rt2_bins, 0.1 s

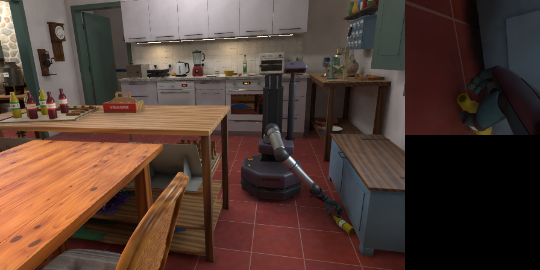R 435 456 44, 50 26 -83, -46 89 -1, 42, tips 15 18 124, 24 75 125, 6 75 125, -10 40 66, -21 39 59. Base. Camera 2375 -27 1190, -93 -23 -27, -23 97 -4

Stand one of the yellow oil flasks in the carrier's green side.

0 129 129 125 128 128 128 144 128 128 128 128 128 128 128 128 128 128 128 128 128 128 128 128 128 128
